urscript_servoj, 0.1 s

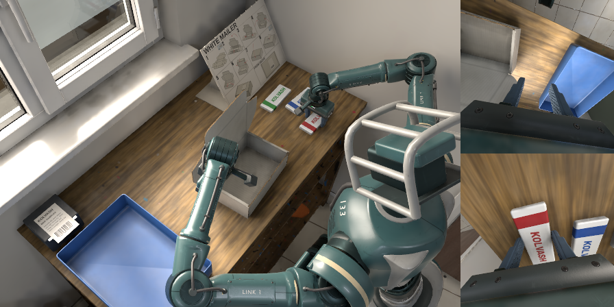R joints 112 64 -124 108 -93 81 -48, 428 -368 17, 0 -18 -98, 100 0 0, 57. L joints 110 48 -80 111 101 -105 73, 423 198 227, 18 4 -98, -16 99 1, 50. Torso joints 262. Base. Camera 16 599 1185, 38 -45 -81, -76 -65 0
servoj([1.9619, 1.1189, -2.1713, 1.8781, -1.6215, 1.4054, -0.8396]) # right
rq_move(124) # right
servoj([1.9135, 0.8327, -1.4022, 1.9289, 1.7652, -1.8342, 1.2799]) # left
rq_move(140) # left
set_torso([0.262])
set_base([0.000, 0.000, 0.0000])

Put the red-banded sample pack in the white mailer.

rq_move(129) # right
set_base([0.000, 0.000, 0.0001])
